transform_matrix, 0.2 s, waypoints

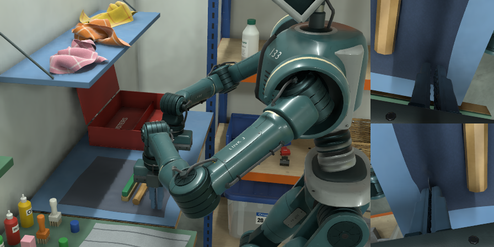R 403 -68 13, 1 1 -100, 100 0 1, 2. L 404 146 23, 1 0 -100, -100 1 -1, 7. Base. Camera 127 1272 799, 16 -89 -42, -98 -18 0
right matrix: -0.001 1.000 0.008 0.403 1.000 0.001 0.007 -0.068 0.007 0.008 -1.000 0.013; gripper: 0.002
left matrix: -0.015 -1.000 0.010 0.404 -1.000 0.015 -0.001 0.146 0.000 -0.010 -1.000 0.023; gripper: 0.007
base: 0.000 0.000 0.000

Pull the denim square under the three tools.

right matrix: -0.001 1.000 0.006 0.403 1.000 0.001 0.005 -0.069 0.005 0.006 -1.000 0.011; gripper: 0.000
left matrix: -0.014 -1.000 0.010 0.407 -1.000 0.014 0.000 0.145 0.000 -0.010 -1.000 0.024; gripper: 0.024
base: 0.000 0.000 0.001
